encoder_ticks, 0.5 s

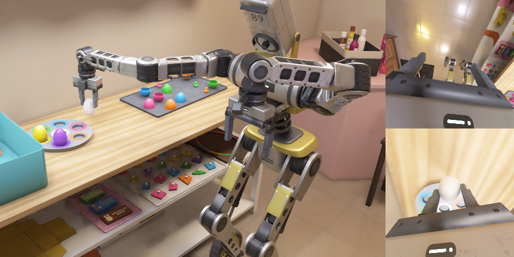R joints 89 24 90 53 91 90 80, 393 -640 108, 0 0 -100, -38 92 0, 51. L joints 131 34 -117 72 -58 98 -148, 499 235 328, 0 0 -100, 0 -100 0, 110. Torso joints 329. Base. Camera 1328 795 882, -66 -59 -46, -69 72 5
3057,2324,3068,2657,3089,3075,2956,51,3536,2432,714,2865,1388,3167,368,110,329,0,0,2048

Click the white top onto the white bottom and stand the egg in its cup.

3058,2323,3067,2662,3089,3075,2951,45,3539,2435,715,2871,1388,3168,371,110,329,119,0,2048
